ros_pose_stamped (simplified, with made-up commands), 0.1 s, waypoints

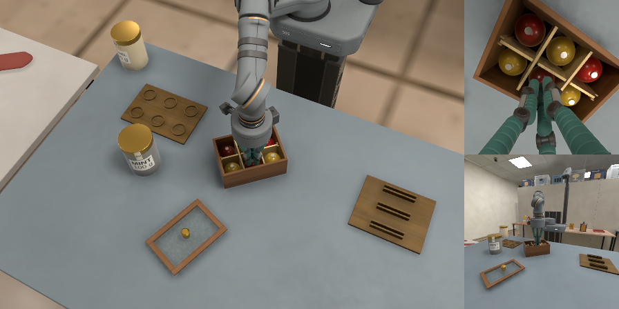R 594 63 67, 0 0 -100, -90 -44 0, 8. Base. Camera 1156 337 1142, -44 -27 -86, -44 90 -5
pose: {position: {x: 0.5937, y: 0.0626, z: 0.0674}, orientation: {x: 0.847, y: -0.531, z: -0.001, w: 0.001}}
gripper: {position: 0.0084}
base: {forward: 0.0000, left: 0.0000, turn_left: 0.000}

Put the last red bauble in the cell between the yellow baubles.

pose: {position: {x: 0.5936, y: 0.0622, z: 0.0672}, orientation: {x: 0.847, y: -0.532, z: 0.002, w: -0.001}}
gripper: {position: 0.0136}
